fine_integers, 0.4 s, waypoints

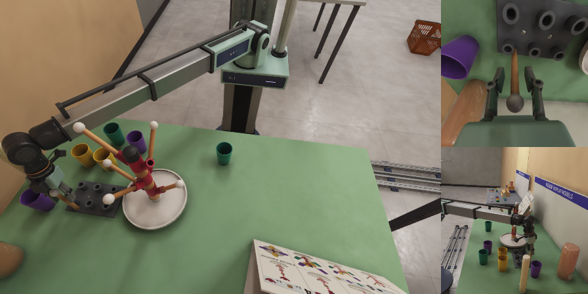R 905 -563 106, 20 4 -98, -17 98 0, 40. Base. Camera 1118 -15 815, -57 -6 -82, -13 99 2
90495,-56350,10608,-2543,29264,283,3980,0,0,0

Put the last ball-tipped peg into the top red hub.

90827,-56277,8990,-2538,29261,274,3977,0,1,1
